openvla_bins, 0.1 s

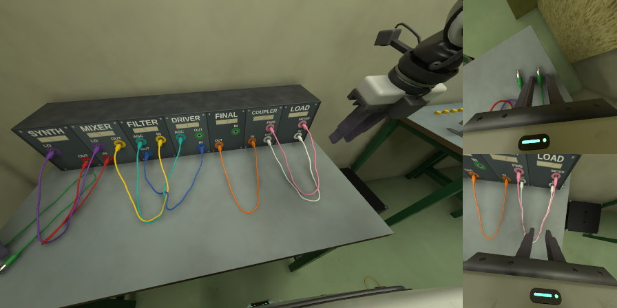R 293 -45 408, -4 47 88, 99 -10 9, 30. L -609 251 395, -6 88 48, -98 -14 14, 30. Base. Head -8 45. Camera 473, 0 -71 -71

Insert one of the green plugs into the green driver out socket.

128 128 128 128 128 128 60 128 128 128 128 128 128 4 128 128 128 128 128
